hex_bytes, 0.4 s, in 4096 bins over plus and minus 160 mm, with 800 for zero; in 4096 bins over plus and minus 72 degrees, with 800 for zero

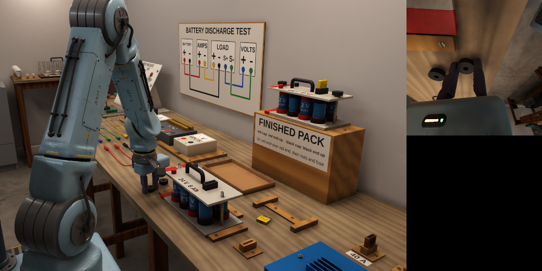R -163 453 940, 1 100 0, -68 1 -73, 28. Camera 467, 0 29 96, 100 0 0

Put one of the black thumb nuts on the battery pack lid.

80D7FE71F7FF8007F2C04
